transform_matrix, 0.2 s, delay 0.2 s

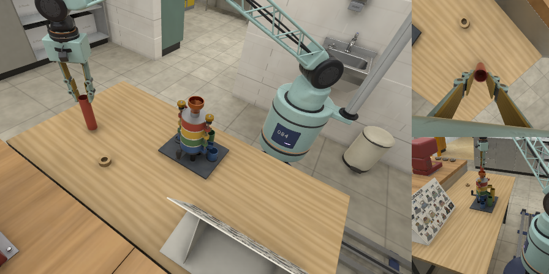R 706 -752 179, 0 0 -100, 59 -81 0, 40. Base. Camera 1132 42 774, -64 -32 -70, -54 83 11
matrix: 0.810 0.586 0.001 0.706 0.586 -0.810 0.001 -0.752 0.001 0.000 -1.000 0.179; gripper: 0.040
base: 0.000 0.000 0.000

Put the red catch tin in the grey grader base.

matrix: 0.768 0.640 0.000 0.668 0.640 -0.768 -0.001 -0.691 0.000 0.001 -1.000 0.213; gripper: 0.032
